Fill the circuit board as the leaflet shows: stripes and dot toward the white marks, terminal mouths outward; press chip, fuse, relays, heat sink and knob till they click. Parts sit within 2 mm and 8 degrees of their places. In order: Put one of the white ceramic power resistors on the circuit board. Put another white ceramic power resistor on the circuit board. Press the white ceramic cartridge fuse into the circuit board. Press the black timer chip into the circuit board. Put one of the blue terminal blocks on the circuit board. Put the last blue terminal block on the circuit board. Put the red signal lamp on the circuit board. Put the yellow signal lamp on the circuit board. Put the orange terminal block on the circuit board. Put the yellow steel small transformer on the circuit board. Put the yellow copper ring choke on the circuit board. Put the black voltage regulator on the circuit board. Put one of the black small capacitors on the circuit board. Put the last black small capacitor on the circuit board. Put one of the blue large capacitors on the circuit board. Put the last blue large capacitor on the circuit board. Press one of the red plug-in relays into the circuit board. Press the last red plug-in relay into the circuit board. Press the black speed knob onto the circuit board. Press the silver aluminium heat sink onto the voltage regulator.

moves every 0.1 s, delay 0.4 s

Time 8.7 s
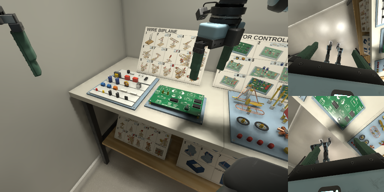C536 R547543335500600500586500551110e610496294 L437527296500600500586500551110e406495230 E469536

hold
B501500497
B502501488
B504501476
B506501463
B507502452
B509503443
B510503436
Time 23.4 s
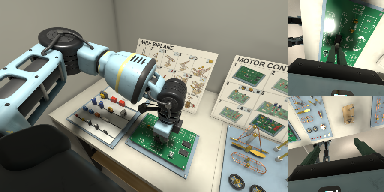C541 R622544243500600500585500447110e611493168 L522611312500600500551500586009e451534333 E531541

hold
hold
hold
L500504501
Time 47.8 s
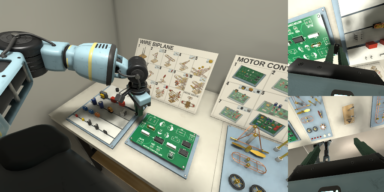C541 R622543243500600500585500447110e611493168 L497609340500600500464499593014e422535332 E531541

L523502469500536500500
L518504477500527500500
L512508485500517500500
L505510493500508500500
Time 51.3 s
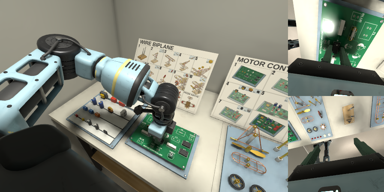C541 R622543243500600500585500447110e611493168 L514616317500600501552500585021e443537334 E531541

L474488512
L460493519
L454497523e450498494
L452499524e449498490
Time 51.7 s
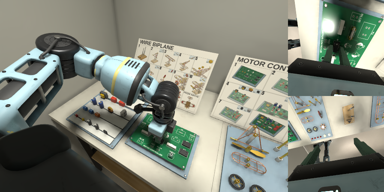C541 R622543243500600500585500447110e611493168 L514613317500600500552500585024e441536334 E531541

Re500500501 L453500523
L453501523
L452502523e455505483
L453498524e458502480
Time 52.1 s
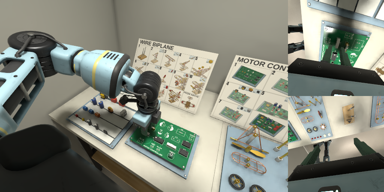C541 R622544243500600500585500447110e611493168 L497610326500600500552500585025e420535332 E531541

L452500523e460507478
L453499524e462506477
L452501523e467506477
L453501523
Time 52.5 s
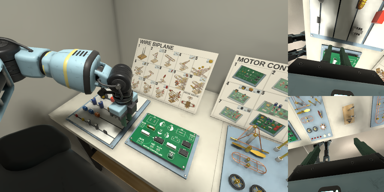C541 R622543243500600500585500447110e611493167 L476609336500600500552500585025e400536324 E531541

L454500523500500500500
L457503521
L463505518
L472507514
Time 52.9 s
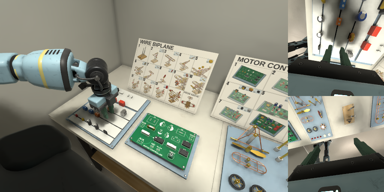C541 R622543243500600500585500447110e611493167 L456610346500600500552500585025e385540314 E531541

L481508510
L490506506
L496503502
hold
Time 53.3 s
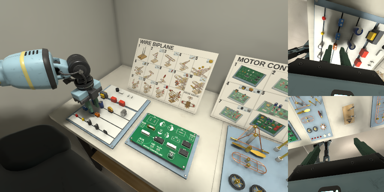C541 R622543243500600500585500447110e611493167 L438611355500600500552500585025e378543307 E531541

hold
hold
L501505500
L501510500
